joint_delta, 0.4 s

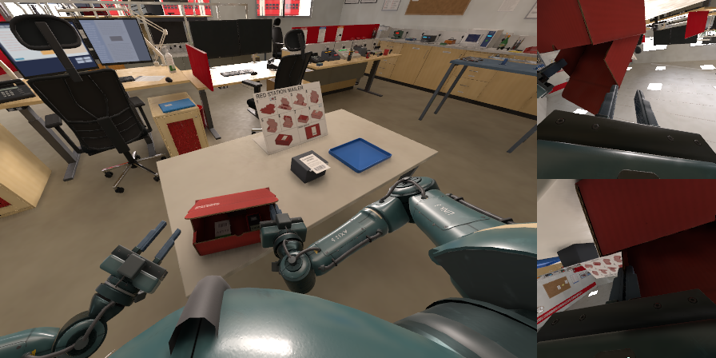R joints 59 37 -112 128 -28 -101 111, 423 -129 116, 96 -7 -26, 9 99 7, 2. L joints 67 66 -124 126 -83 -55 115, 403 148 156, 80 -60 7, 54 75 38, 30. Torso joints 415. Base. Head -16 43. Camera 109 -23 548, 70 -20 -68, -27 -96 0

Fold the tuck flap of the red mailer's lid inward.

R500500502499504500501498 L532534514435257576651500 E501500
